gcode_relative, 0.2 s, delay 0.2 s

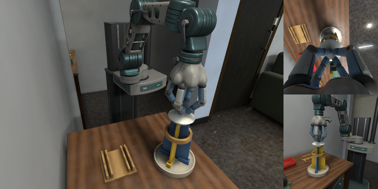R 606 -166 254, 0 0 -100, 92 40 0, 19, tips 0 -19 155, 19 0 156, 0 19 156, -19 0 156. Base. Camera 896 -535 535, -73 50 -46, 56 83 3

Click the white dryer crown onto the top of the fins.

G91 G1 X0.1 Y0.0 Z1.1 A0.0 B0.0 C0.0 S4.0
